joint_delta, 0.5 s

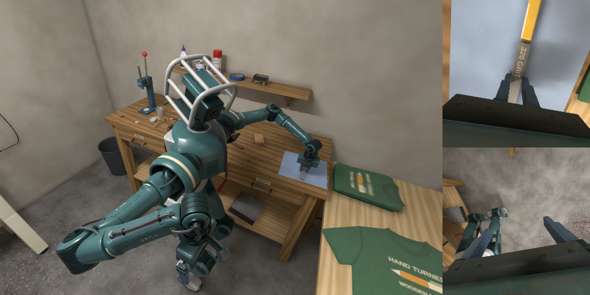R joints 51 97 -18 124 114 -115 35, 269 -399 259, 0 0 -100, 0 -100 0, 110. L joints 92 61 -107 86 -98 81 121, 488 430 19, -1 21 -98, 100 6 0, 23. Torso joints 405. Base. Camera 424 -623 836, -34 73 -59, 89 45 5

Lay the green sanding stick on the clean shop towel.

R500499501500500499500500 L497499499499499497501525
